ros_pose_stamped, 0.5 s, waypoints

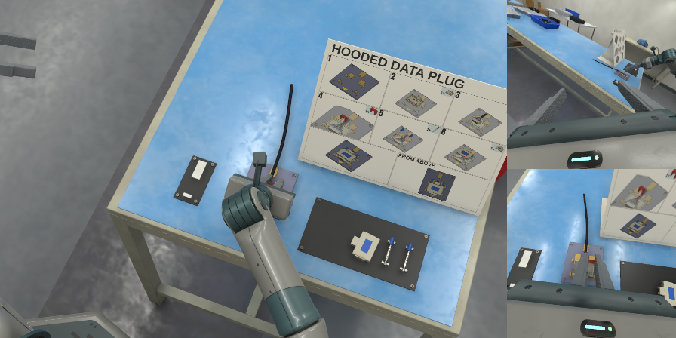R 673 -184 809, 61 19 -77, 30 -96 0, 16. L 532 378 937, 64 -67 -38, -53 -74 43, 128. Base. Camera 140 -539 2102, 36 28 -89, 62 -78 1
right_pose: {position: {x: 0.6731, y: -0.1837, z: 0.8092}, orientation: {x: -0.930, y: -0.142, z: -0.336, w: 0.049}}
right_gripper: {position: 0.0161}
left_pose: {position: {x: 0.5324, y: 0.3780, z: 0.9366}, orientation: {x: 0.818, y: -0.138, z: 0.445, w: 0.337}}
left_gripper: {position: 0.1280}
base: {forward: 0.0000, left: 0.0000, turn_left: 0.000}

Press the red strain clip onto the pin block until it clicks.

right_pose: {position: {x: 0.6679, y: -0.1674, z: 0.7912}, orientation: {x: -0.930, y: -0.144, z: -0.334, w: 0.053}}
right_gripper: {position: 0.0072}
left_pose: {position: {x: 0.5321, y: 0.3780, z: 0.9367}, orientation: {x: 0.818, y: -0.138, z: 0.446, w: 0.336}}
base: {forward: 0.0000, left: 0.0000, turn_left: 0.001}
